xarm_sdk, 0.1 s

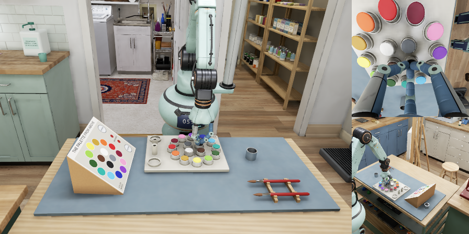R 379 -10 60, 1 -1 -100, -78 63 -1, 2, tips 0 -11 146, 7 4 144, -6 4 144. Base. Camera 1213 -171 591, -89 7 -45, 6 100 3
arm.set_servo_cartesian([379.4, -10.2, 60.2, -179.1, 0.2, -128.9])
arm.set_gripper_position(10)
arm.move_thumb(0.0, -11.4, 146.3)
arm.move_index(7.1, 3.5, 144.3)
arm.move_middle(-6.2, 3.5, 144.4)
base.move(0.0, 0.0, 0.0)

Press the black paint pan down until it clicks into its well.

arm.set_servo_cartesian([370.7, 11.3, 68.2, -179.5, 0.0, -128.9])
arm.set_gripper_position(0)
arm.move_thumb(0.0, 1.6, 139.3)
arm.move_index(-5.9, -3.6, 136.4)
arm.move_middle(6.0, -3.3, 136.4)
base.move(0.0, -0.2, 0.0)
